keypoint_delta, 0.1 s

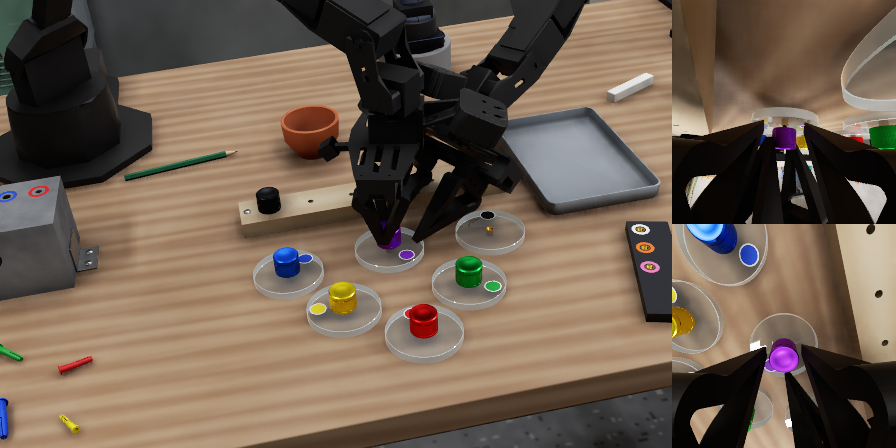R 7 505 708, 0 100 0, 13 0 99, 32. L 27 515 725, -62 59 -52, 64 0 -77, 36. Camera 1258, -5 57 82, 100 9 0

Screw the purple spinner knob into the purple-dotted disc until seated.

R500500500490500516509500484 L500500500503500496497500503
